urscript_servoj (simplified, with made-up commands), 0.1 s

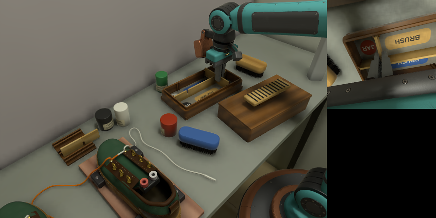R joints 4 -12 117 0 75 9, 522 -30 57, -1 0 -100, 21 98 0, 4. Camera 128 693 629, 51 -54 -67, -75 -66 -4
servoj([0.0624, -0.2097, 2.0396, -0.0032, 1.3171, 0.1534])
rq_move(246)

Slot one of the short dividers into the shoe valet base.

servoj([0.0634, -0.2074, 2.0563, -0.0025, 1.2978, 0.1527])
rq_move(255)
